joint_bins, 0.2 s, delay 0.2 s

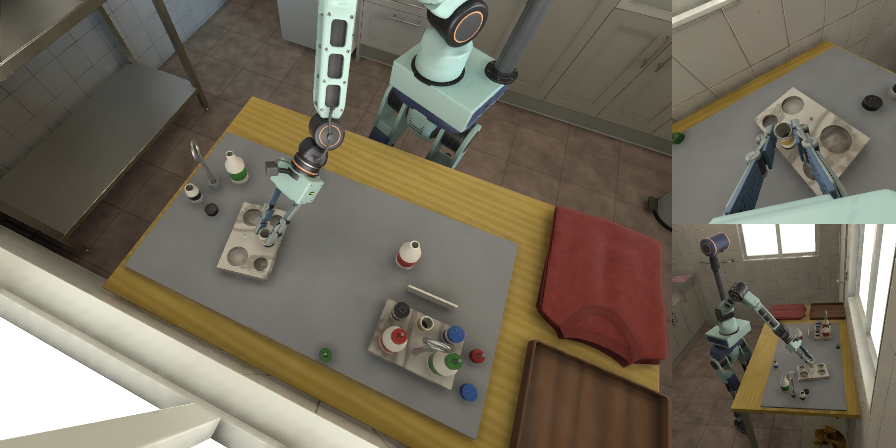R joints 23 45 29 114 -154 27 -40, 675 9 92, 74 1 -68, 1 -100 0, 28. Torso joints 421. Base. Camera 792 343 803, -32 -29 -90, -71 71 2

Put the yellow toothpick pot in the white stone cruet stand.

128 129 128 128 127 129 128 33 128 128 128 128
